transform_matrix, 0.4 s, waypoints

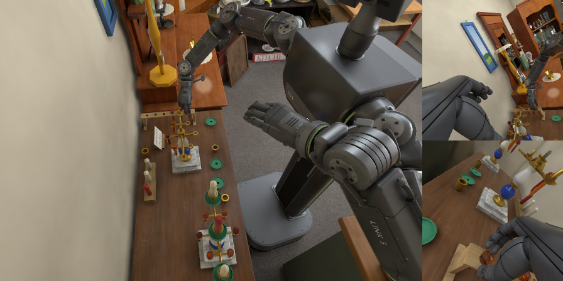R 400 -416 91, 0 0 -100, 42 91 0, 24, tips 13 19 105, 20 56 106, 6 56 106, -9 34 55, -18 32 50. L 317 122 562, -2 -48 -88, -45 79 -42, 81, tips 13 10 103, 18 -89 104, 3 -90 105, -11 -90 102, -24 -88 86. Base. Camera 534 386 951, -17 -55 -81, -95 30 0
right matrix: -0.908 0.419 -0.003 0.400 0.419 0.908 0.003 -0.416 0.004 0.002 -1.000 0.091; gripper: 0.024; thumb: 0.013 0.019 0.105; index: 0.020 0.056 0.106; middle: 0.006 0.056 0.106; ring: -0.009 0.034 0.055; little: -0.018 0.032 0.050
left matrix: -0.893 -0.450 -0.022 0.317 -0.386 0.789 -0.479 0.122 0.233 -0.419 -0.878 0.562; gripper: 0.081; thumb: 0.013 0.010 0.103; index: 0.018 -0.089 0.104; middle: 0.003 -0.090 0.105; ring: -0.011 -0.090 0.102; little: -0.024 -0.088 0.086
base: 0.000 0.000 0.000

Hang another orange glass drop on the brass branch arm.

right matrix: -0.908 0.420 -0.002 0.400 0.420 0.908 0.002 -0.416 0.003 0.001 -1.000 0.089; gripper: 0.001; thumb: 0.013 0.025 0.104; index: 0.020 0.046 0.105; middle: 0.006 0.049 0.105; ring: -0.009 0.033 0.055; little: -0.018 0.033 0.050
left matrix: -0.893 -0.450 -0.022 0.317 -0.385 0.788 -0.479 0.122 0.233 -0.419 -0.877 0.562
